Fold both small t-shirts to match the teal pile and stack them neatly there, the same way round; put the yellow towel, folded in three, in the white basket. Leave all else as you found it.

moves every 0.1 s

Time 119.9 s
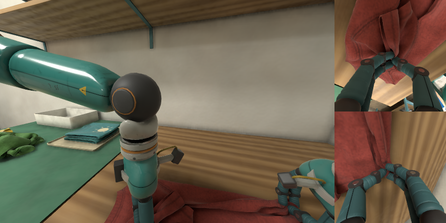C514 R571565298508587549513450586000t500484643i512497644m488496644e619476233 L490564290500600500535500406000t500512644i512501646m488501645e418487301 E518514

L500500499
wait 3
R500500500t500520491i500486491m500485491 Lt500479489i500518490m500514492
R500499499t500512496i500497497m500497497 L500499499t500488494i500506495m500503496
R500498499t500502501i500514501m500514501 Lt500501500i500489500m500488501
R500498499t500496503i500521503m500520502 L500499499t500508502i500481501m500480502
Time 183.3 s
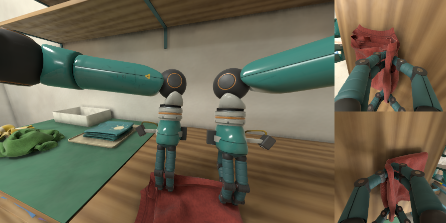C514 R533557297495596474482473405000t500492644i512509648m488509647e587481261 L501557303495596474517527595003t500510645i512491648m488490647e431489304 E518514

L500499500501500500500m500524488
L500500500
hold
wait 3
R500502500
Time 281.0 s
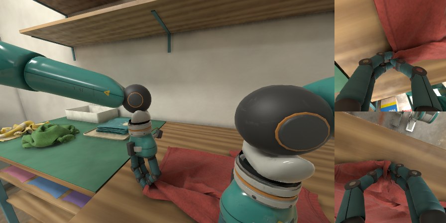C514 R532567278504600501400504496004t500478644i512499645m488498645e598493252 L487568314508600494579490439000t500508643i512499645m488503643e413487300 E518514

Rt500527489i500482489m500481488
Ri500485492m500485491
hold
hold
hold
Rt500520491
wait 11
R500500500 L499499500
R500498500 L499496500
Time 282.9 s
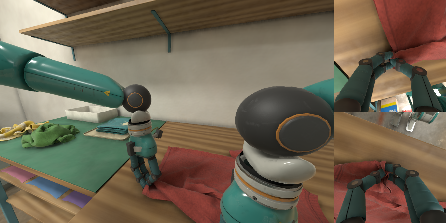C514 R532568277504600500400504496000t500483642i512495643m488495644e598493252 L487567314508600494579490439000t500508643i512499645m488503643e413487300 E518514

R500494500 L499493501
R500490500 L500491501
R500487500500499500500 L501490500500501500500
R500485500500497500500 L501490499500503500500
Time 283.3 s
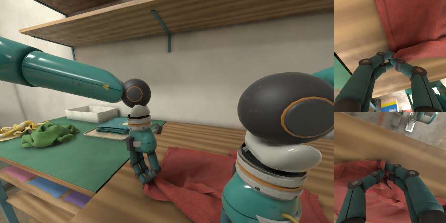C514 R532564277503600500400503496000t500483643i512495643m488495644e598490252 L487564314508600494578491439000t500508643i512499645m488503643e412485300 E518514

R501485500500494500500 L500490499501506501500
R502485499499491501500 L500491499501509502500
R503486498499489501500 L500491499502511502500
R504485498500489501500 L500492499502512501500
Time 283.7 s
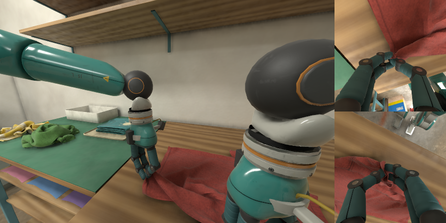C514 R532557277502600500401502484000t500483643i512495643m488495644e600486252 L487559314505600496570493429000t500507643i512499645m488503643e413482300 E518514

R505486497500489501500 L500492499502511501500
R506486496499489501500 L500492499501511502500e504491502
R507486497499489501500 L500493499501511502500
R508487496500489501500 L501494498502511502500
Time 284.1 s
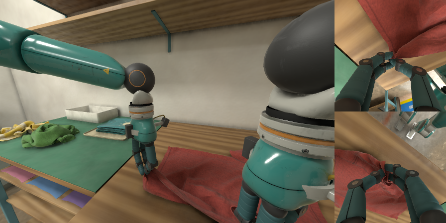C514 R535551276501600500405501468000t500483643i512495643m488495644e604481250 L487556313502600497558497418000t500507643i512499645m488503643e414479301 E518514

R508489496500490500500 L500496498502509501500
R507490496499492500500 L500496498501508501500
R505493497499494500500 L500497499501506501500
R504495498500496501500 L501498499501505501500
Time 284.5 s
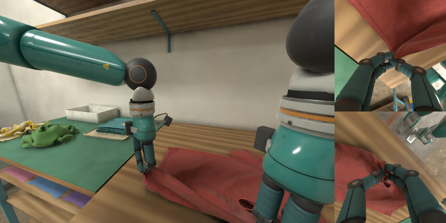C514 R538547274501600500410501456000t500483643i512495643m488495644e607478247 L487554313500600500548500412000t500507643i512499645m488503643e414478301 E518514

hold
R500499500500499500500
hold
R500500500
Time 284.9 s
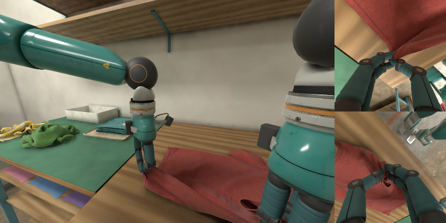C514 R538546274500600500411500454000t500483643i512495643m488495644e607478247 L487554313500600500545500411000t500507643i512499645m488503643e415478301 E518514

hold
hold
R501499502500499500500 L500499501500501500500
R501496504 L500498502500502500500
R502493506500498500500 L501496503500503500500
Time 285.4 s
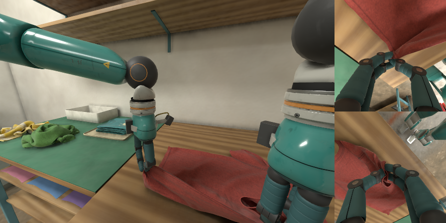C514 R539545275500600500412500453000t500483643i512495643m488495644e607477247 L487553313500600500544500410000t500507643i512499645m488503643e415477301 E518514

R503491507500496500500 L501495503500504500500
R504489509500495500500 L501494504500505500500
R504487511500495500500 L501493505500505500500
R505486512500494500500 L502492505500505500500
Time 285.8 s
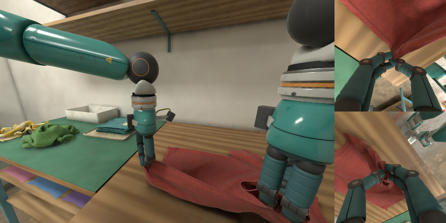C514 R540539279500600500415500447000t500483643i512495643m488495644e607474247 L487550315500600500537500407000t500507643i512499645m488503643e415476302 E518514

R505486512500494500500 L502492505500506500500
R504486512500494500500e498488501 L502492505500506500500
R504486512500494500500 L502492505500506500500
R504486512500494500500i500487492 L502492505500506500500
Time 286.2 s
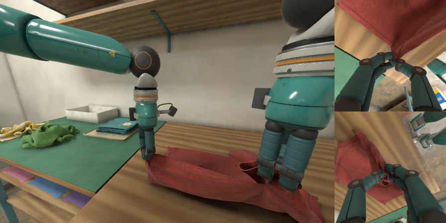C514 R542534284500600500421500439000t500483642i512495643m488495644e607470247 L488547317500600500529500404000t500507643i512500645m488503643e416474302 E518514

R504487511500495500500 L502493505500506500500
R504486512500495500500 L502493505500505500500
R505486512500494499500 L502492505500506500500
R504486512500494500500 L502492505500506500500
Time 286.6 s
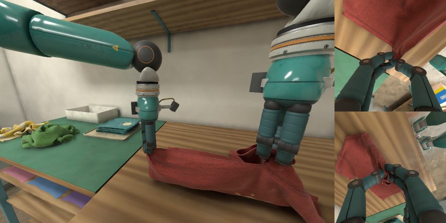C514 R544528289500600500426500433000t500483642i512495643m488495644e606467247 L489544319500600500521500402000t500507643i512500645m488503643e417473302 E518514

R504486511500494500500 L502492505500506500500
R504488510500495500500 L502493504500505500500
R503490509500496500500 L501494503500504500500
R502492506500497500500 L501496503500503500500
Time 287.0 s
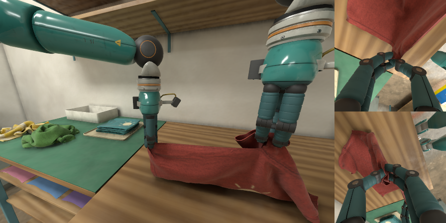C514 R546523293500600500431500428000t500484642i512495643m488495644e605465248 L490541321500600500514500401000t500507643i512500645m488503643e418472302 E518514

R502494504 L501497503500502500500
R501497503500499500500
L500499500500501500500
R500500500
